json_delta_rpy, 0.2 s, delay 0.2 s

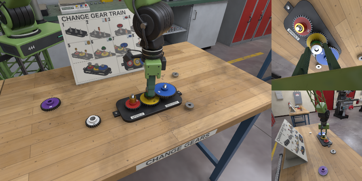R 878 -100 915, 0 0 -100, -47 88 0, 40. Base. Camera 1047 -540 1279, -37 70 -61, 89 45 -2

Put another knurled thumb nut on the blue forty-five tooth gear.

{"arm": {"position": {"x": 1.5, "y": 12.9, "z": 15.4}, "rotation": {"roll": 0.0, "pitch": 0.1, "yaw": 4.5}}}
